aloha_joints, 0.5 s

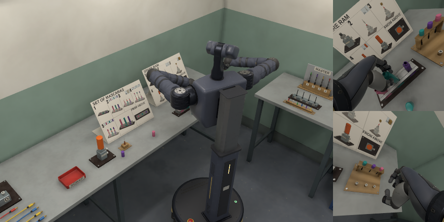R joints 81 75 -94 110 56 -51 48, 537 -361 173, 0 0 -100, 100 0 0, 11, tips 18 29 106, 18 65 108, 6 43 74, -10 40 66, -22 39 60. L joints 88 5 -116 97 45 -69 118, 506 -73 95, -1 -13 -99, -99 -10 2, 13, tips 15 -34 123, 24 -61 124, 5 -62 125, -10 -43 56, -22 -42 51. Torso joints 724. Base. Camera -1287 996 1494, 72 -36 -59, -45 -89 0
[1.540, 0.086, -2.029, 1.692, 0.791, -1.206, 2.062, 0.13, 0.015, -0.034, 0.123, 0.024, -0.061, 0.124, 0.005, -0.062, 0.125, -0.010, -0.043, 0.056, -0.022, -0.042, 0.051, 1.418, 1.305, -1.635, 1.921, 0.984, -0.897, 0.835, 0.11, 0.018, 0.029, 0.106, 0.018, 0.065, 0.108, 0.006, 0.043, 0.074, -0.010, 0.040, 0.066, -0.022, 0.039, 0.060, 0.724, 0.000, 0.000, 0.000]

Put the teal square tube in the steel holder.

[1.534, 0.091, -2.032, 1.687, 0.784, -1.200, 2.061, 0.00, 0.014, -0.050, 0.117, 0.023, -0.053, 0.122, 0.005, -0.052, 0.121, -0.010, -0.043, 0.056, -0.022, -0.042, 0.051, 1.418, 1.305, -1.635, 1.920, 0.984, -0.897, 0.835, 0.11, 0.018, 0.029, 0.107, 0.018, 0.065, 0.108, 0.006, 0.043, 0.074, -0.010, 0.040, 0.066, -0.021, 0.039, 0.060, 0.724, 0.000, 0.000, 0.001]
